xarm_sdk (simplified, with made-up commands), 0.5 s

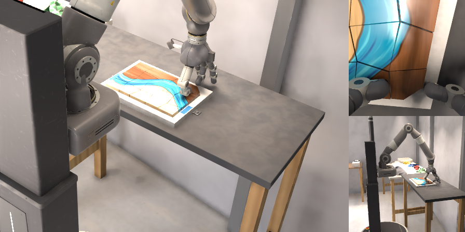R 550 -85 35, 0 -5 -100, 100 5 0, 45, tips 0 -35 158, 30 106 172, 0 34 160, -30 95 176. Base. Camera -679 -729 926, 70 40 -59, 55 -83 9
arm.set_servo_cartesian([549.8, -84.5, 34.8, 179.9, 2.7, 92.6])
arm.set_gripper_position(253)
arm.move_thumb(0.0, -35.2, 158.5)
arm.move_index(30.3, 105.6, 171.5)
arm.move_middle(0.0, 33.5, 160.4)
arm.move_ring(-30.3, 95.2, 176.2)
base.move(0.0, 0.0, 0.0)

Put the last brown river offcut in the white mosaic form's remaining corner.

arm.set_servo_cartesian([549.6, -84.3, 47.0, 179.9, 2.7, 92.6])
arm.set_gripper_position(280)
arm.move_thumb(0.0, -38.5, 161.5)
arm.move_index(30.3, 123.1, 158.5)
arm.move_middle(0.0, 39.1, 166.9)
arm.move_ring(-30.3, 123.0, 158.5)
